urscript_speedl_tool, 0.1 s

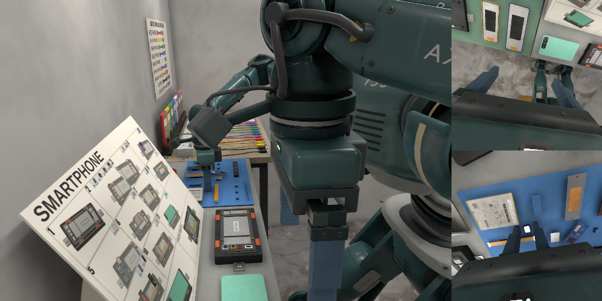R -73 412 819, 0 100 1, -8 -1 100, 26. L 65 197 247, 0 100 0, -1 0 100, 110. Base. Camera 1248, -2 35 94, 100 5 0

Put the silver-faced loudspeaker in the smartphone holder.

speedl(in_tool([0.000, 0.000, -0.015, 0.00, 0.00, 0.00]), a=5) # right
rq_move(195) # right
speedl(in_tool([0.000, 0.000, 0.000, 0.00, 0.00, 0.00]), a=5) # left
rq_move(0) # left
set_base([0.000, 0.000, 0.00])
